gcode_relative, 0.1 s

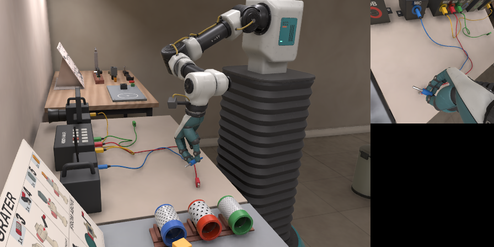R 338 -569 90, 44 18 -88, -84 -27 -48, 7, tips 14 35 125, 24 57 126, 6 57 125, -10 43 56, -22 42 51. Base. Camera 1131 -1023 503, -84 44 -32, 46 89 4

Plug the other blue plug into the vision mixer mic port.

G91 G1 X0.3 Y-0.1 Z-0.2 A0.0 B0.0 C0.0 S0.0
M100 (base) 1.6 -1.4 -1.7
